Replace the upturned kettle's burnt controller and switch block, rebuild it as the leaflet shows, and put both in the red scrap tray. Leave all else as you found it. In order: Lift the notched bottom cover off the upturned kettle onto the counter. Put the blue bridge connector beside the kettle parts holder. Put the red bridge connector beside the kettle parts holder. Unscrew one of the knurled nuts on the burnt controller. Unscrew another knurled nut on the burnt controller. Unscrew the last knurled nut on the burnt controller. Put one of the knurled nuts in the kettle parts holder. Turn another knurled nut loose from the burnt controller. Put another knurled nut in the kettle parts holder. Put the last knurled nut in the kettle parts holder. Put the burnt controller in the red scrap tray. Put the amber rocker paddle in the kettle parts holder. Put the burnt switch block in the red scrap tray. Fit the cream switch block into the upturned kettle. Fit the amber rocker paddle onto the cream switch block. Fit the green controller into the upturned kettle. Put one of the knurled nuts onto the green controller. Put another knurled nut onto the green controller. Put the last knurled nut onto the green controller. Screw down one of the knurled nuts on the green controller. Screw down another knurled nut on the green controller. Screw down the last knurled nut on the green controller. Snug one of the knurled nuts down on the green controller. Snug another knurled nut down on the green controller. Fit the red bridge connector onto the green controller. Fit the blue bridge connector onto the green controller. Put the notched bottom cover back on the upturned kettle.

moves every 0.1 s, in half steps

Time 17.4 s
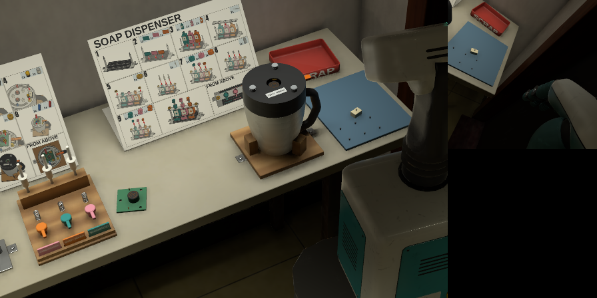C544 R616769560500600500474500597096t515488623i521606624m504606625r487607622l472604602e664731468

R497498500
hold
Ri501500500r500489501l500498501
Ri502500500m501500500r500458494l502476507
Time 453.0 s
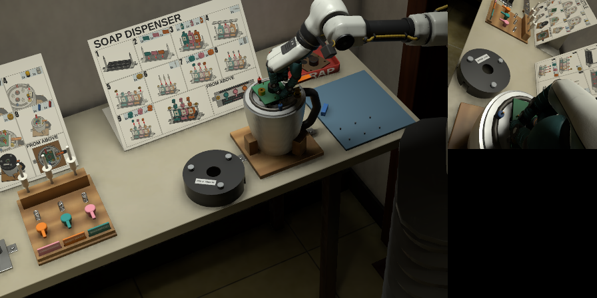C544 R508785591499600499400499492000t524549619i517555624m507543566r490541560l478541554e612750597

R506482506t489473505i497514501m500500508
R503484506t487475504m500499503r500500502l501499503
R499486499t495490501i499503500m500500502l500500501
Rt500501500i500499500m500500501l500500501
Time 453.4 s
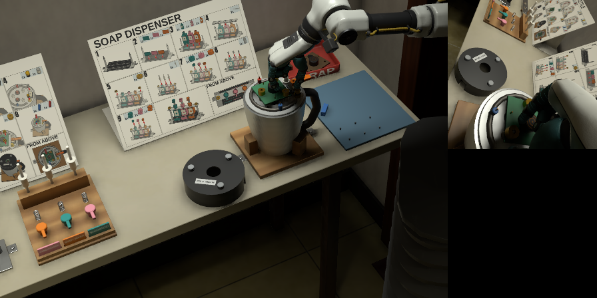C544 R510782593500600500400500492020t512521625i515568625m507543574r490540564l479539559e613747600

Rt503506500r500500502
hold
hold
hold
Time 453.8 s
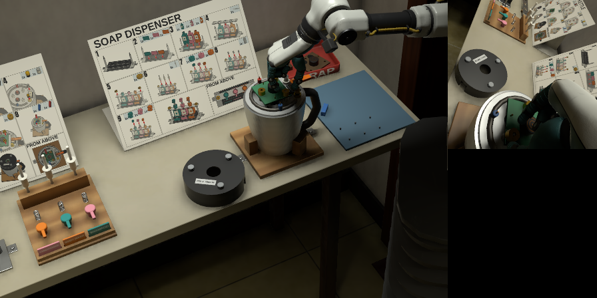C544 R509782592500600500400500492013t515527625i515567625m507543574r490540566l478539560e612747600

hold
R500496497t500504499i500497499
R499492496t501512497i502489497m500500498r500500498l501500498
Rt501505499i501495499m499500500r500500499l501500500
Rt501512497i501489497m500500497r500500498l500500498
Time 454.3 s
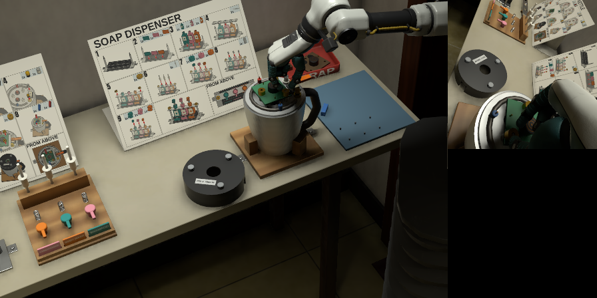C544 R509781592500600500400500492002t516535623i516559623m507543573r490540565l479539559e612746600

Rt500494502i499506502m500500501r500500501l500500501
Rt499493502
Rt499491502r500500502
R497488500501498499500
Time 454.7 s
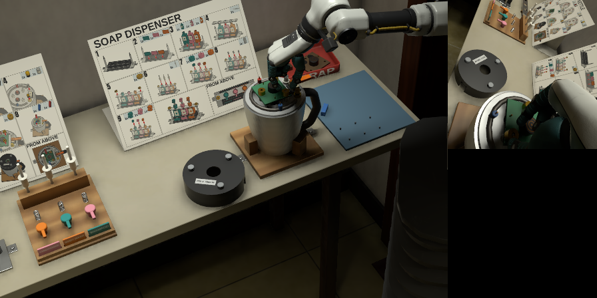C544 R509781592500600500400500492009t515530624i516564625m507543574r490540566l479539559e612746600

R494472506501492496500
R489466514503480494500
R485478524503466491500
R483492528501454493500
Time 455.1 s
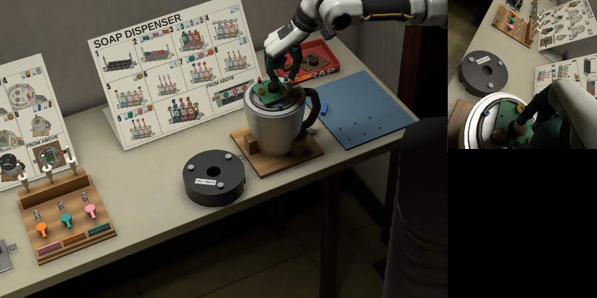C544 R508776596504600502402504479011t515529624i516565625m507543574r490540566l479539559e608742603

R482500530500450494500
R485504530499448499500
R485506527496446501500
R489510526496448504500
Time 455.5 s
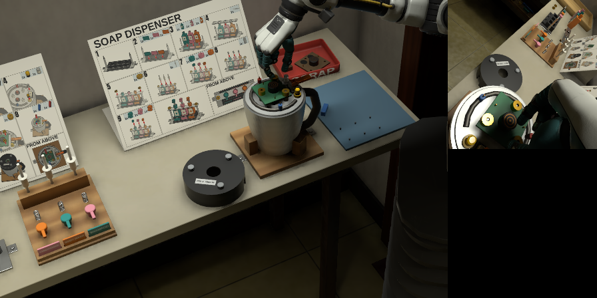C544 R505778602505600502416505445011t515529624i516565625m507543574r490540566l479539559e597745602

R492514520496456507500
R496512513497468506500
hold
R500498500
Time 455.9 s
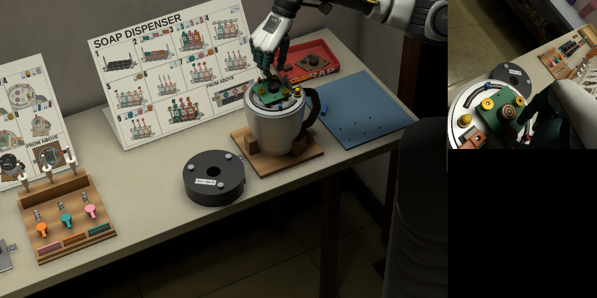C544 R503780605501600500431501427011t515529624i516565625m507543574r490540566l479539559e591747600

R500496497500500500500
hold
R500498497
R501506499
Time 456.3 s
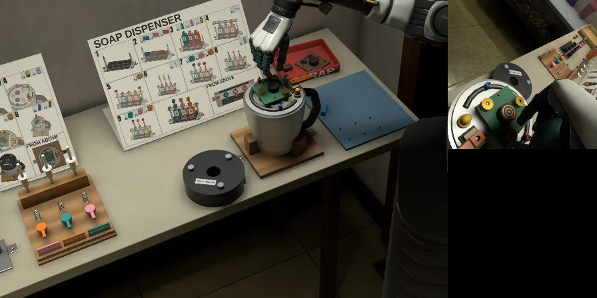C544 R503780605501600500431501427011t515529624i516565625m507543574r490540566l479539559e591747600

R503516497500500503500
R501518496
R501516496
R500508497
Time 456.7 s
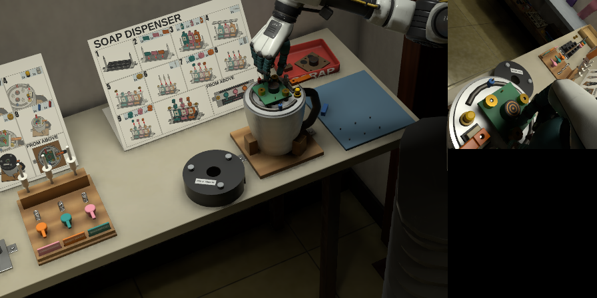C544 R503784605500600500431500427011t515529624i516565625m507543574r490540566l479539559e592749599

R501504499t500505500i500496500
hold
R500500497t500505500i500496500
R500498497t500502499
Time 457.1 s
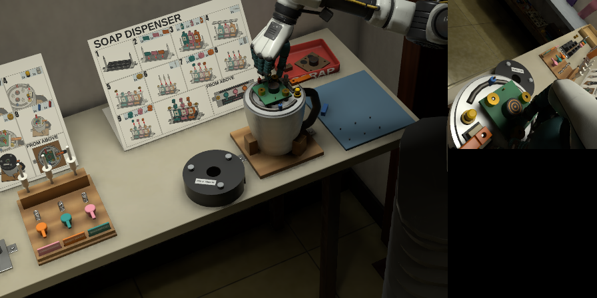C544 R503785605500600500431500427006t515531625i516562625m507543574r490540566l479539559e592749599

Rt501507498i501494498m500500498r500500498l500500499
Rt501512496i501489496m500500497r500500497l500500497
Rt501514496i502488496m500500497l501500497
R500496497500502500500t501510497i501492498m500500497r500500497
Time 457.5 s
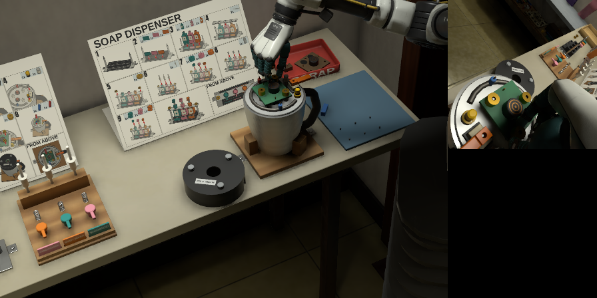C544 R503785605500600500431500427004t515532624i516560625m507543571r490540563l479539557e592749598

R500496497500512500500t500506498i500496499m500500497r500500497l501501498
R500496497500542500500m500500497l500500498
R500498497500570500500m500500497r500500497l500500498
R501498499500586500500i501496499m500500497r500501498l500500498
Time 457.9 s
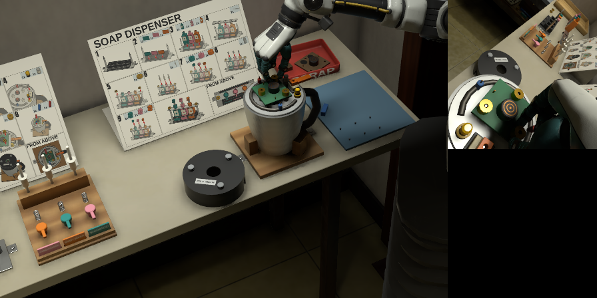C544 R503785605500600500411500454005t514532624i515561625m507544568r490540560l479540554e599747600

R500496497500590500500t501507499m500500497r500501498
R500496497500590500500t502508498i501493498l500501498
R500498497500592500500t502509498i501491497m500501498r500501498
R499498499501598501500t502510497i501489496m500501498
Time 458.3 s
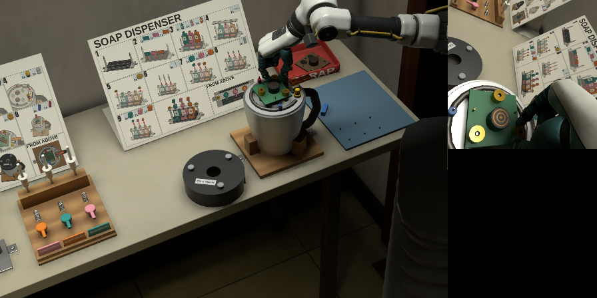C544 R503785605500600499401500517004t515534624i516561625m507544565r490541558l478541552e605753596

R499498499503606500500t502511497i502487496r500501498l500501499
R500498500501610499500t502512496i502487495m500501498l500501499
R500498500500608497500t501511497i502488496
R500496497501576499500t500505499i500495499m499500500
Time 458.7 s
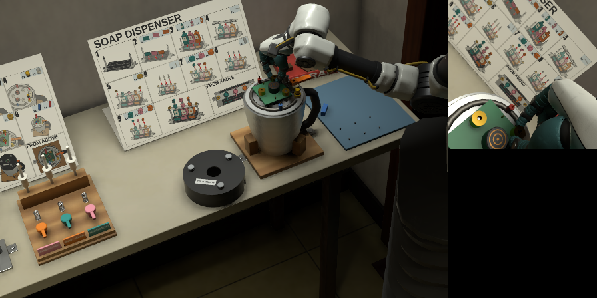C544 R503785605499600499438500579004t515534624i516561625m507545563r490542557l478542551e590772571

R501494496503530497500t500499500i500501500m500499501r500500501l500499501
R503494500503474497500t501497500i500503500
R503492500501426499500
R503492500500398500500
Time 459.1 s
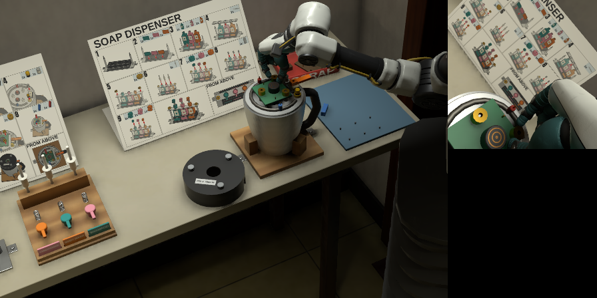C544 R503784605500600501421499561009t516530624i516564625m507544564r490542558l478541552e592771574

R503494497499390499500
R500496494497392500500t500499500m500500501
R499496493497398500500i499501500m500499505r500499504l500500502
R497496494499406501500m500500506l500500503
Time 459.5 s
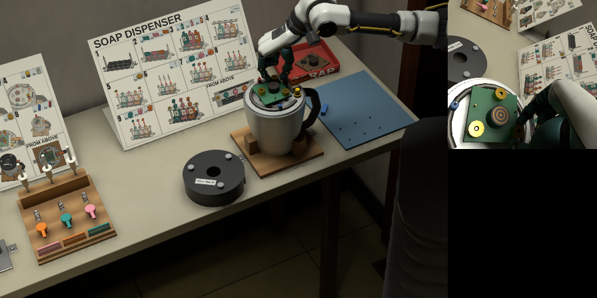C544 R503784605501600501400501493009t515530624i515565625m507544567r491541560l478541553e605752597

R497496497499408501500t499502500i499501500m499500509r500499508l501498507
R499498499499408501500t500504499i500496499m499500506r500499505l501498505
R499500499499408501500t500500501i500499500l501499504
R499500496496426501500t500503500i500496500
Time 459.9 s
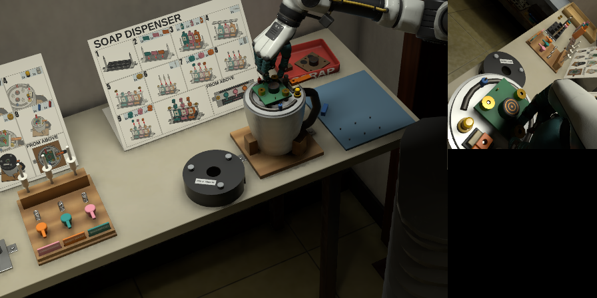C544 R503785605500600501424500436007t515531624i515564625m506543573r491540566l479539559e597748600

Rm500500501
R500496497500508500500t500499500i500496500
R503498497501552499500t500504499i500498499
R503496497500580500500t500510498i501493498m500500498r499501498l500500498
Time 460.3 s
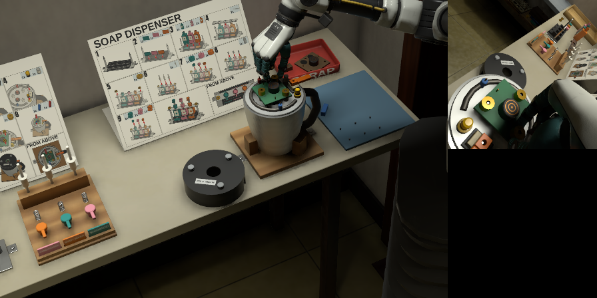C544 R503785605501600500416500446006t515532624i515561625m506543574r491540566l479539560e596748600

R503496497500590500500t501515495i502489496m500500497r500500497
R500496497501590501500t502513496i502488496l501500497
R497498497501590501500t503512496i502486495m500500497r500500497
R497496497501596501500m500500497r500500497l501501497
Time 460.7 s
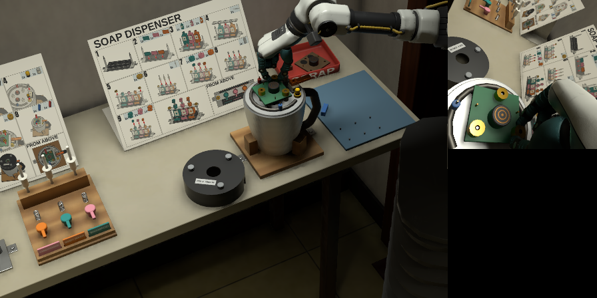C544 R503785605500600500400500506003t515534624i516561625m506544571r490540562l479539557e606751597

R497496497500602500500i502487496m500500497
R499496499500606500500m500500497r500500497l500500498
R500496497501610499500t502513496m500500497l500500498
R500496497501600499500t501509497i501492497m500500498
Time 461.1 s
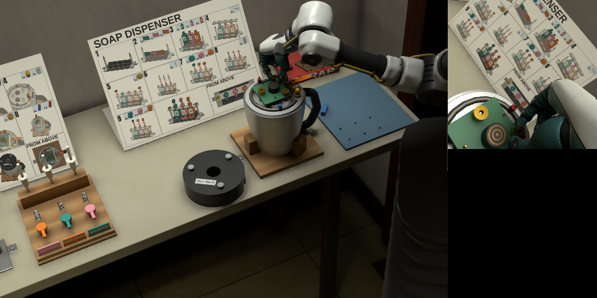C544 R503785605499600500424499565003t515534624i516560625m506544567r491540559l479540554e594770575

R500496494501560499500t500503499i500498499m500500501r500500501l500501500
R500494497503508497500t500499500i499501500m500500502l500500501
R503492500501452499500t501497500i500502500
R503492500501412499500i500502500
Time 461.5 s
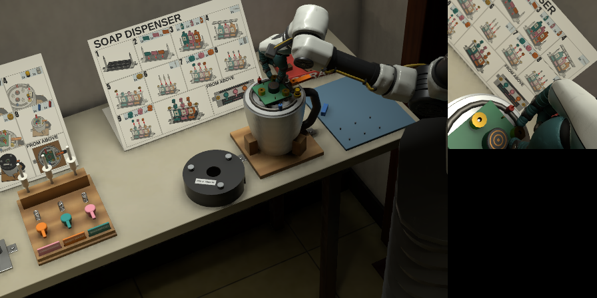C544 R503785605499600501428499569007t515531624i516562625m506544568r491540560l479540554e590773570

R503494497499394499500
R501496496499392499500i499500500
R500496494497396500500i500499500
R499496496497402500500i500499500
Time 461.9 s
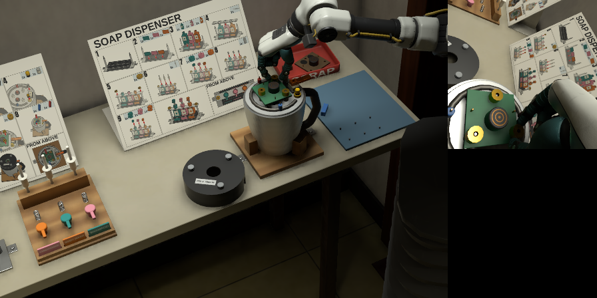C544 R503784605501600501400501503008t515531624i515564625m506544569r491540560l479540554e605755594

R499496496499406501500i500501500m500500503r500500503l500500503
R497496497499408501500i500499500m500500506r499500506l500499505
R499500499499408501500t501505499i501494499m500500504r499501504l500499504
R497500497497410500500t501510497i501489497m500500498r500501499l500500499
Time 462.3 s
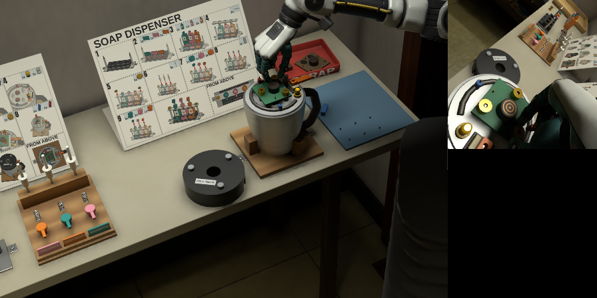C544 R503785605500600501418500442005t515533623i516562625m506544573r490540565l478539559e599747600

R499500496497440500500t501513497i502487496m500500497r500500497l501501497
R500498494499480501500m500500497r500500497
R501498496500528500500t500512497m500500497r500500497l501501498
R503498497500566500500i501491497m500500497l500501498
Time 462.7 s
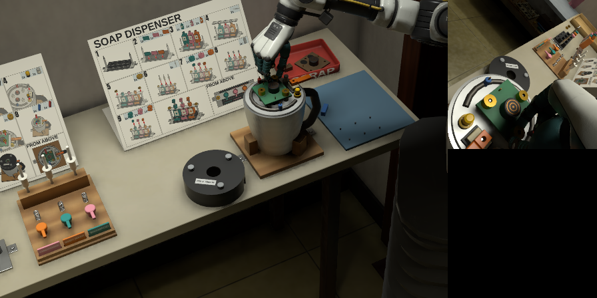C544 R503785605500600500421500439004t515533624i516560624m507544569r490540561l479540555e594748599

R503498497500586500500m500500497r500500497l500500498
R501498496500590500500t502512496i501490497m500500497r500501497l500500498
R499498496500590500500
R497498497501594501500m500500497r500501498l500501498
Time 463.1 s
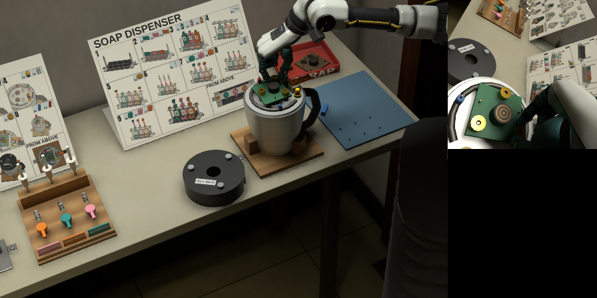C544 R503785605501600500400501496003t514534623i516561625m507544565r490541558l479540553e605749599

R497498497501600501500
R499498499501604501500
R499498499500608500500i502489496m500501499r499501499l500501499
R499498499501612499500
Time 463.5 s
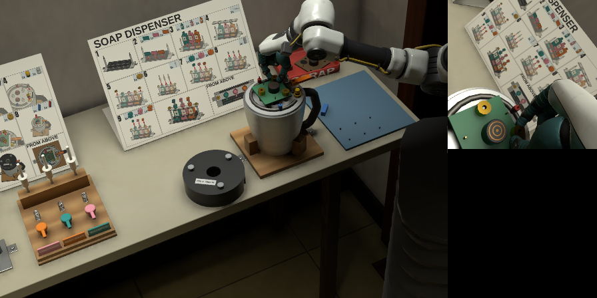C544 R503785605500600499422500563003t515534623i516561625m507544563r490542556l478542551e597768580

R500496497501588499500t501505498i501494498
Rt500501500i500501500m500499501r501499501l500499501
R501494499503486500500t500498500i499502500
R501492499503436500500t501498500
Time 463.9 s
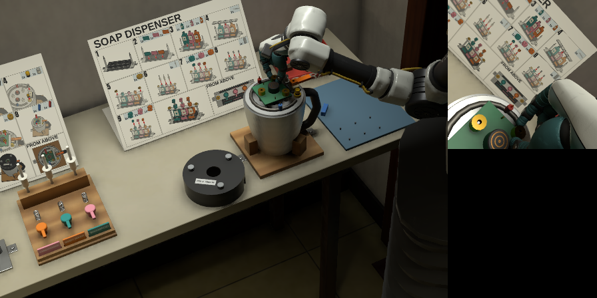C544 R503785605500600500434500575006t514532624i515563625m507544564r491541557l478541552e587774568

R503492500500404500500i500501500
R501494499500394500500
R501494496499394501500
R499494493499400501500
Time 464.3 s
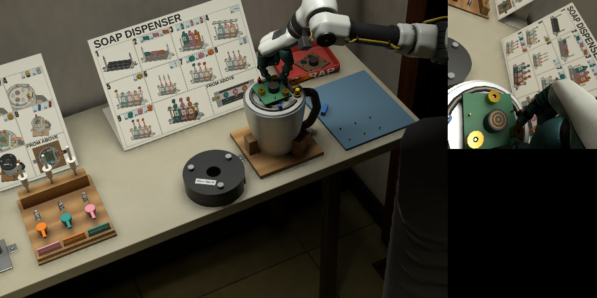C544 R503785605501600501402500521007t515531623i516564625m507544564r491541557l478541552e604758592

R499494496499404501500
R497496497499408501500t500502501i499502500m499500510r499499509l501498508
R499498499497410500500
R499500499497410500500t500502501l501499506
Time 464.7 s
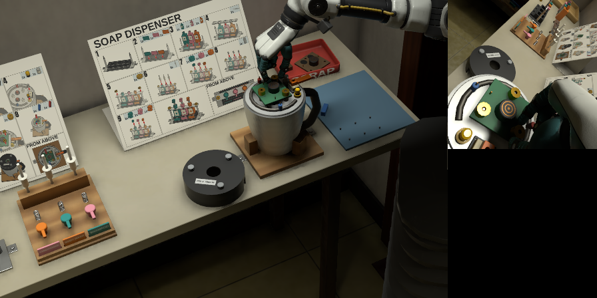C544 R503785605501600501413501450007t515532624i515566625m506543573r490540565l479539559e601747600

R497500497499420501500t500501500i500497500
R499498496499454501500t501505498i501492498m500500499r500501498l500500498
R499498496500498500500t501510496i502487497m500500497r500500497l501500497
R500498497500546500500t501512496i502488497
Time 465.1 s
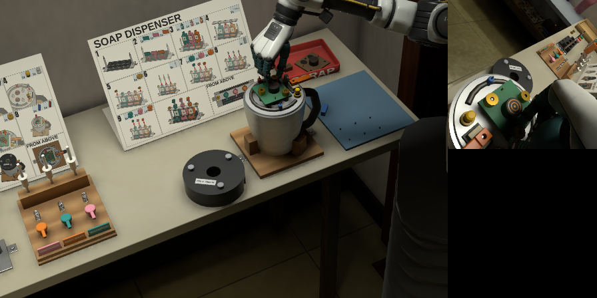C544 R503785605500600500426500433004t515533624i516560624m506543572r490540564l479539557e593749599

R501496496500576500500t501513496m500500497r500500497l501501497
R503496497500588500500m500500497r500500497
R500496497500590500500t502513496i501490496m500500497l500500498
R499496496501590501500i501489496m500500497r500500497l500500498
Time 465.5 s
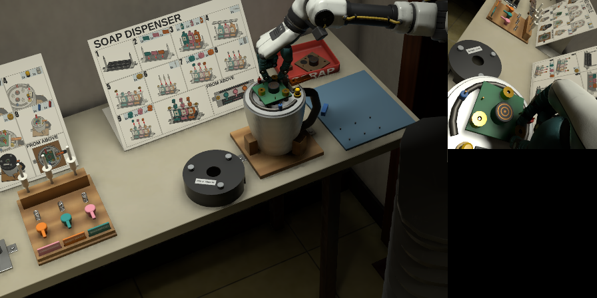C544 R503785605500600500401500487003t514534624i516561624m506543568r490540561l479540555e604748600

R499498496501594501500m500500497l500500498
R499496499501600501500
R499496499500606500500m500500497r500501498l500501498
R499496499501610499500
